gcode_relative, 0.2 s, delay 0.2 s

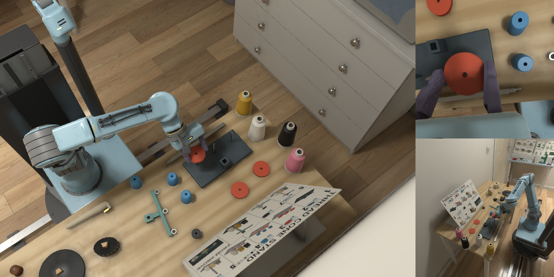R 393 304 113, 56 0 -83, 0 -100 0, 56. Base. Camera 846 40 1228, -37 28 -88, 61 79 -1

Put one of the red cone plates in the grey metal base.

G91 G1 X0.0 Y-0.1 Z-8.2 A0.0 B0.0 C0.0 S46.3
